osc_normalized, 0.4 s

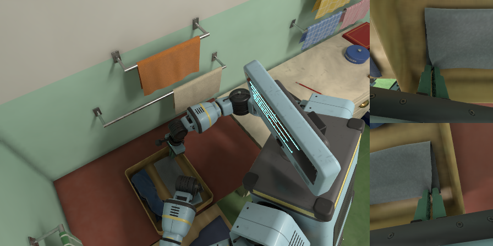R 558 53 37, 8 21 -98, 92 -40 -1, 6. L 342 157 37, -12 -21 -97, 80 -59 3, 5. Base. Camera 142 491 1220, 33 -45 -83, -83 -56 -3

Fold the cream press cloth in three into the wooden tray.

[0.020, -0.011, -0.017, 0.000, 0.000, 0.000, 0.67, -0.021, 0.011, -0.018, 0.011, 0.003, -0.001, 0.68, 0.000, 0.000, 0.000]
